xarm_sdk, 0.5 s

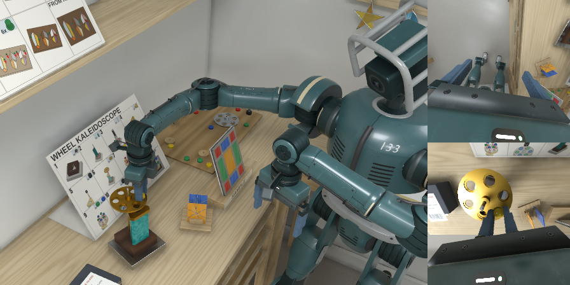R 517 -425 195, 0 0 -100, -86 -51 0, 21. L 415 -31 339, 0 0 -100, 0 -100 0, 110. Base. Camera 1119 415 1145, -58 -55 -60, -72 69 6
right.set_servo_cartesian([517.5, -425.3, 195.2, 179.9, -0.2, -59.1])
right.set_gripper_position(160)
left.set_servo_cartesian([415.3, -31.1, 338.7, -180.0, 0.0, 0.0])
left.set_gripper_position(850)
base.move(0.0, 0.0, 0.0)

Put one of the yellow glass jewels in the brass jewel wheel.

right.set_servo_cartesian([517.7, -424.7, 198.3, 179.9, -0.2, -59.1])
right.set_gripper_position(117)
left.set_servo_cartesian([415.1, -31.4, 338.9, -180.0, 0.0, 0.0])
